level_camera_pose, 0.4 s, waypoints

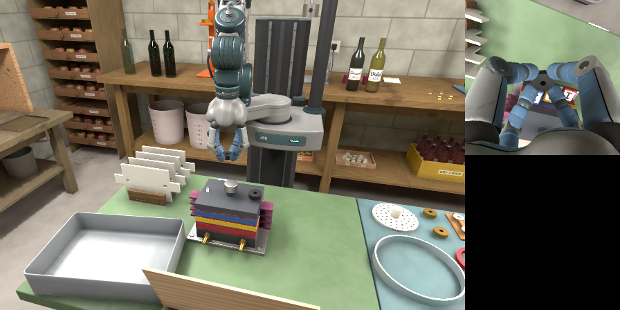R -12 366 689, -1 100 -1, 76 0 -65, 24, tips 0 -20 157, 22 0 157, 0 23 157, -21 0 157. Base. Camera 510, 0 48 88, 100 -1 0
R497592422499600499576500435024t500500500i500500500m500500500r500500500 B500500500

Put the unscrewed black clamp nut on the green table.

R499614429500600500576500435009t500510495i484500492m500482491r518500491
